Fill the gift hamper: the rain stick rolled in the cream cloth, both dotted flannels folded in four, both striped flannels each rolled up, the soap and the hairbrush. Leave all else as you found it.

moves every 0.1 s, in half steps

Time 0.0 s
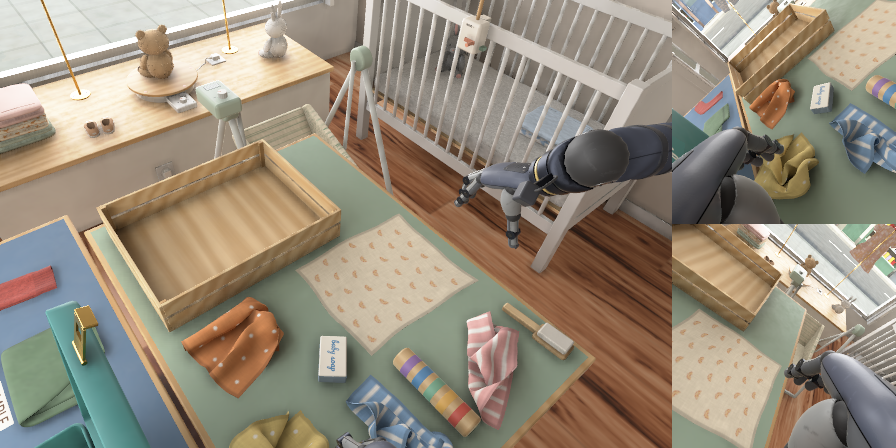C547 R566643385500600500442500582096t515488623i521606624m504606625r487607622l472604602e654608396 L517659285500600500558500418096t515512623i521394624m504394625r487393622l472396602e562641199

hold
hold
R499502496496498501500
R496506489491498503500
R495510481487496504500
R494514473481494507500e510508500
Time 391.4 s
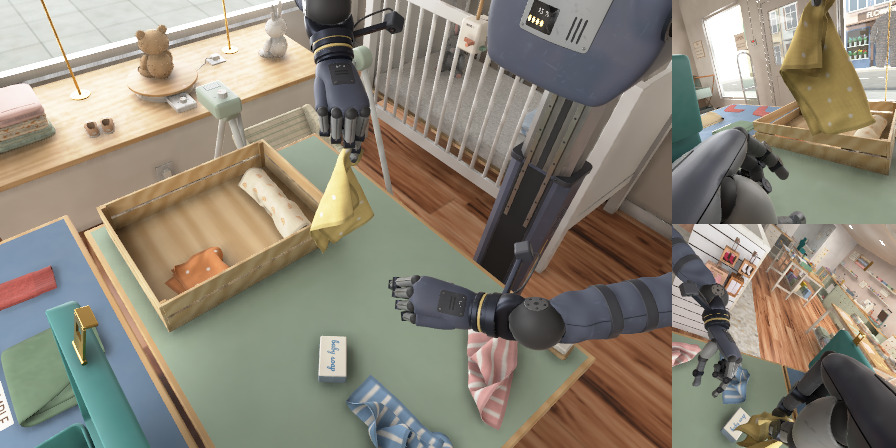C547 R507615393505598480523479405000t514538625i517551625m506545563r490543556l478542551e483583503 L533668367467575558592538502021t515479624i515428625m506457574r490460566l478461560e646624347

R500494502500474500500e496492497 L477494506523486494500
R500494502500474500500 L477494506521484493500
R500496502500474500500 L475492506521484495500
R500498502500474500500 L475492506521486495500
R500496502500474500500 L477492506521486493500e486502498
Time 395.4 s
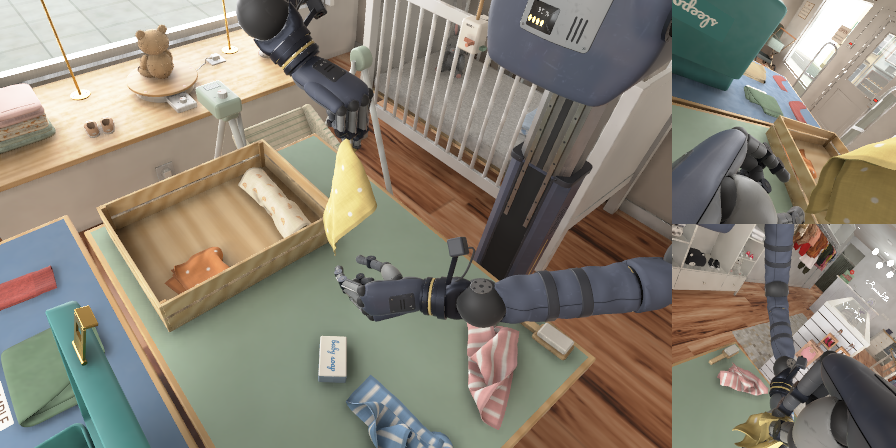C547 R507611395518598490585479452000t513538625i517551625m506545563r490543556l478542551e481583485 L509661373449529581584496554014t515474624i516432625m506457573r490460566l478461559e631629353

L489512504522516504500t500499500i500502500m500500501r500500501l501500500
L487512504524518504500t500503501i499498501
L487512506522516502500r500500501l500500501
L487510508518514501500
L488510512516512503500
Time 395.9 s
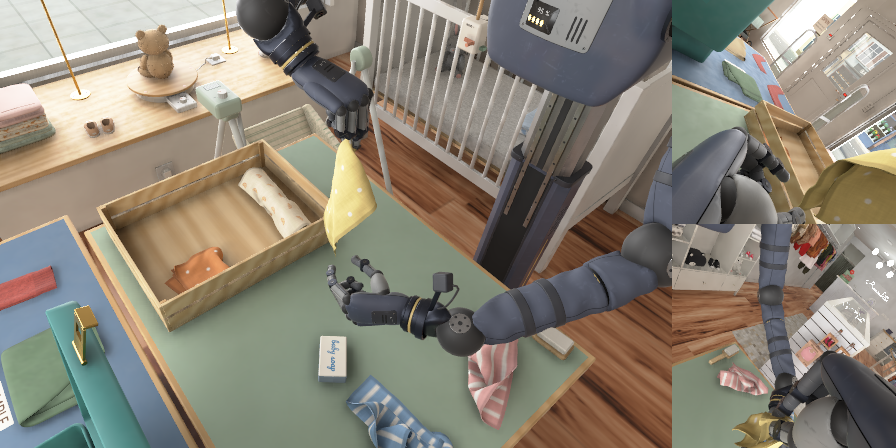C547 R507611395518598490585479452000t513538625i517551625m506545563r490543556l478542551e481583485 L507663374460512591591490541016t515475624i515431626m506457574r490460566l479461559e619631359

L488506512514510502500
L490504514508506499500
L490504514504504501500
L491504519502502500500
L491502521
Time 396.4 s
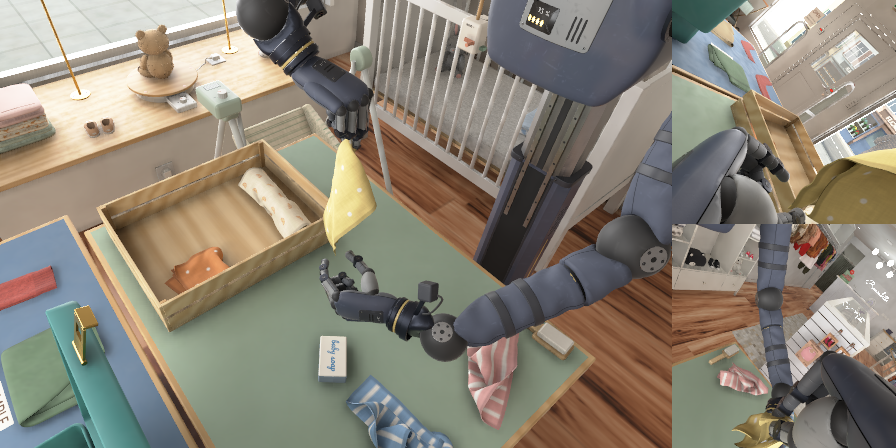C547 R507611395518598490585479452000t513538625i517551625m506545563r490543556l478542551e481583485 L503664379467503594593488533017t515476625i515431626m506457574r490460566l479461560e612631362

L492500521
L494500521
L495500517
L496500513
L499500508
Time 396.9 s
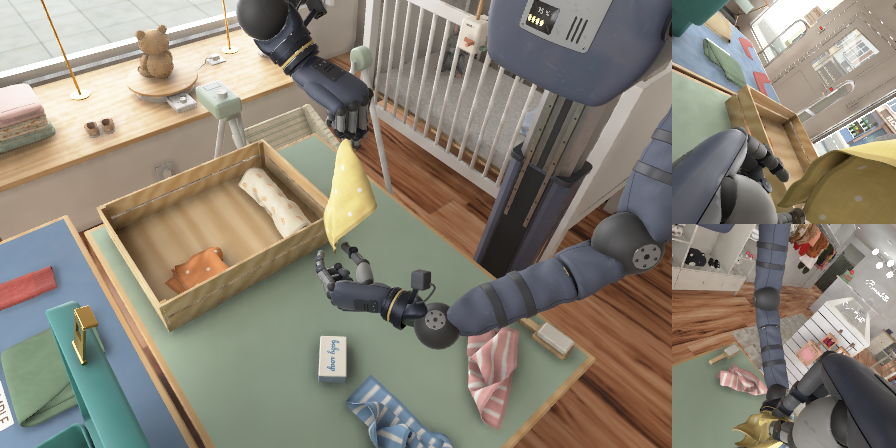C547 R507611395518598490585479452000t513538625i517551625m506545563r490543556l478542551e481583485 L502664384467503594593487533017t515476625i515431626m506457574r490460566l479461560e611632364

hold
hold
hold
Lt500494500i500506500
hold
Lt500494500i500507500
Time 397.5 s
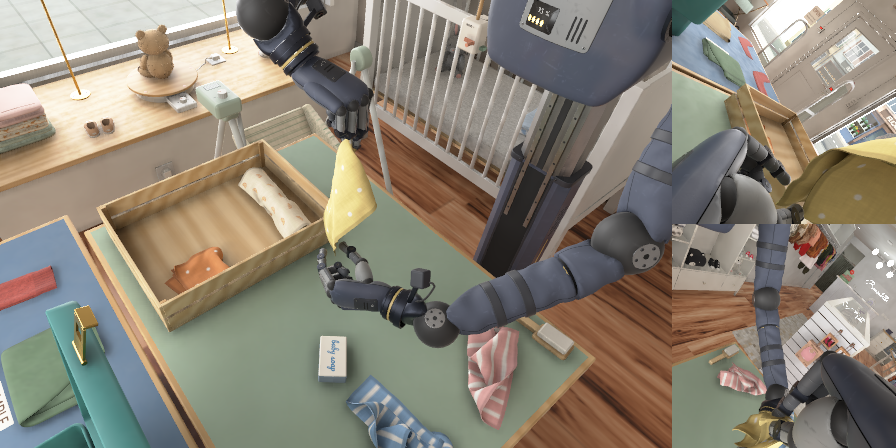C547 R507611395518598490585479452000t513538625i517551625m506545563r490543556l478542551e481583485 L502664384467503594593487533010t515471625i515436626m506457574r490460566l479461560e612632365

Lt500495500i501507500
Lt500495500i501507500
Lt500495500i501507500
Lt500495500i501507500
Lt500495499i501507499
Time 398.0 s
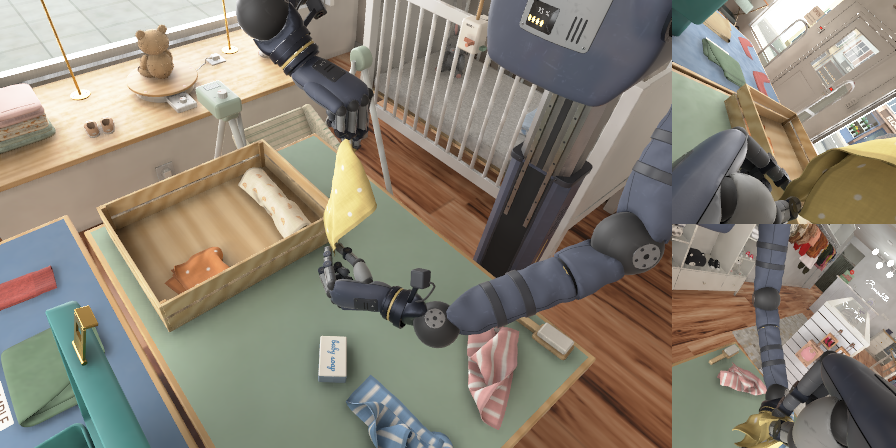C547 R507611395518598490585479452000t513538625i517551625m506545563r490543556l478542551e481583485 L502664384467503594593487533000t515464625i516445626m506457574r490460566l479461560e612632365

Lt499495500
Lt500495500i501505499
Li501505499
Lt500492499
Li500506498
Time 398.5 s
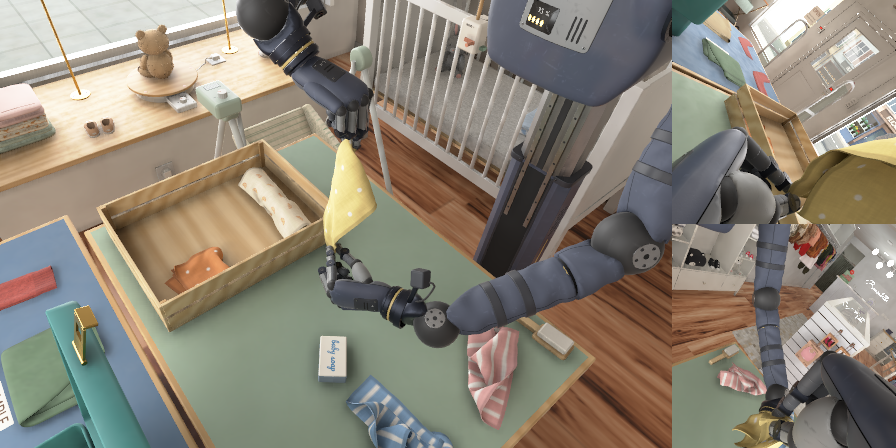C547 R507611395518598490585479452000t513538625i517551625m506545563r490543556l478542551e481583485 L502664384467503594593487533000t515461626i517448626m506457574r490460566l479461560e612632365

Lt500492497i500506498
Lt501486495i502513495m500500498r500500497l500499498
Lt502480492i504519492m500500497l501500497
Lt502477491i504520491m500500497r500500497l501500497
Lt502477492m500500497r500500497l501500497
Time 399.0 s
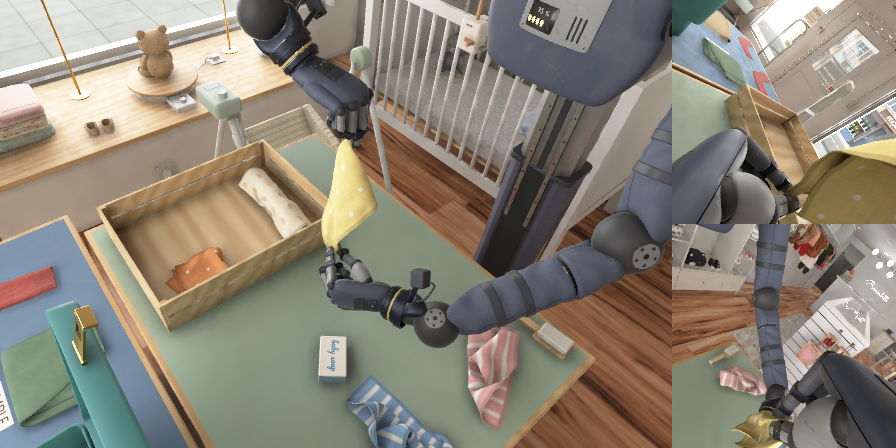C547 R507611395518598490585479452000t513538625i517551625m506545563r490543556l478542551e481583485 L502664384467503594593487533000t515461625i516448626m506457571r490460563l479461557e612632365

Lm500500497r500500497
Lm500500497r500500497l500500498
Lm500500497r500500497l500500498
Lm500500497l500499498
Lm500500497r500499497l500499498
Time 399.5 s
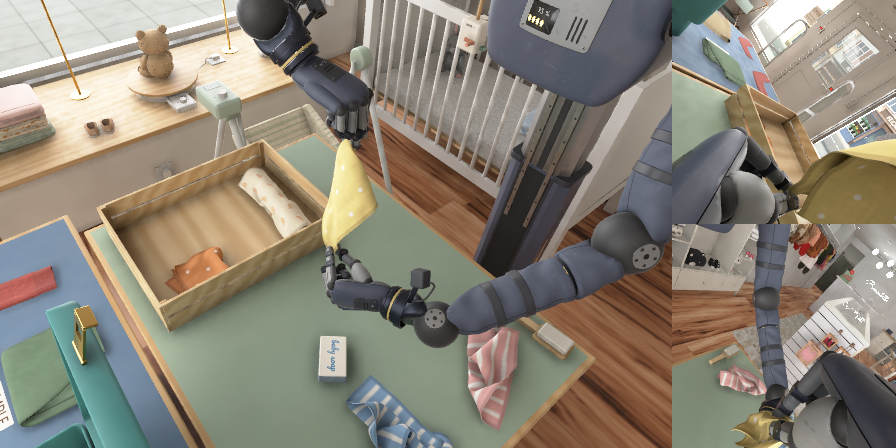C547 R507611395518598490585479452000t513538625i517551625m506545563r490543556l478542551e481583485 L502664384467503594593487533000t514460625i516447626m506456566r490460559l479460553e612632365

Lm500500497l500499498
Lm500499498
Lm500499498r500499499l500499499
Lm500499499
Lr499498499
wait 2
R497500504500502500500 L503496494496500499500
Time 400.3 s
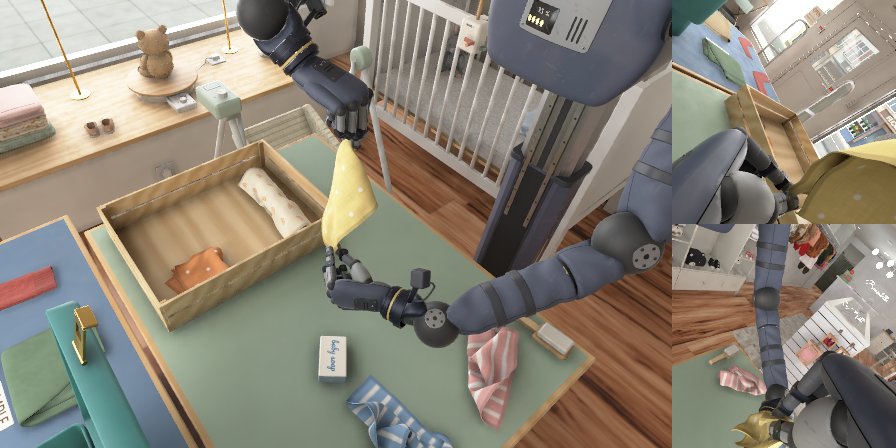C547 R507611395518598490585479452000t513538625i517551625m506545563r490543556l478542551e481583485 L502664384467503594593487533000t514460625i516447626m506455563r490457556l478459551e612632365

R495498505500504500500 L508492489490502498500
R492496509502506498500 L513486482482502497500e525488461
R490494513502508498500 L516482478476502496500
R487494516502512498500 L518478475472502495500
R487494516502514498500 L519474473472504495500
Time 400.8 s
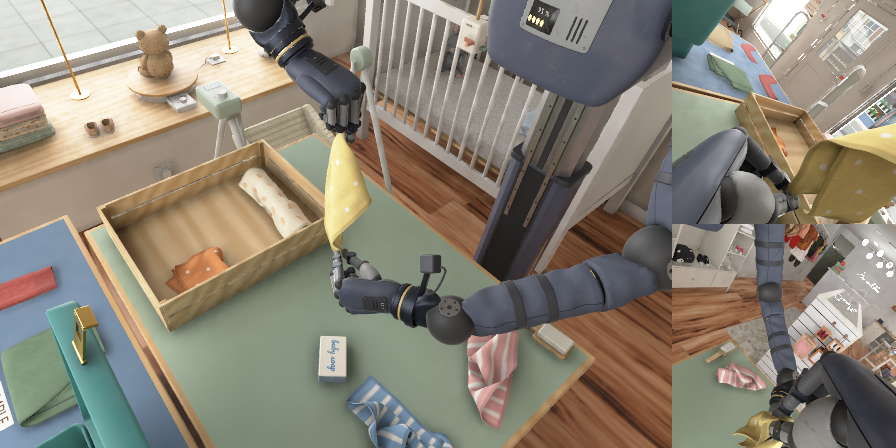C547 R504610398519598490580479444000t513538625i517551625m506545563r490543556l478542551e481583489 L506661378469523592594491534000t514460625i516447626m506455563r490457556l478459551e618629355

R487496516503514496500 L519472473470504495500
R487498516503514496500 L520472477470502495500
R487498516503514496500 L518470477470502495500
R488498514502516498500 L518468477470504495500
R488498514502516498500 L516468478471504493500
